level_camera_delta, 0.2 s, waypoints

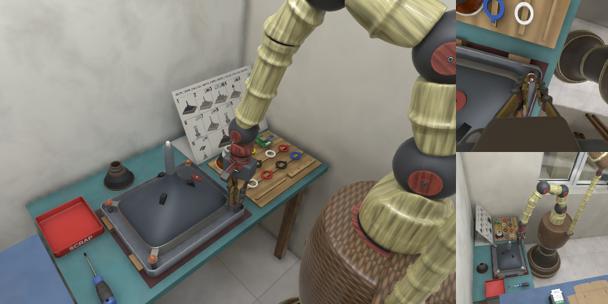R 64 763 692, 0 100 0, 86 1 -50, 15. Base. Camera 834, 3 63 77, 100 -5 0

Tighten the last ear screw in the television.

R504500500500438500500 B500500500
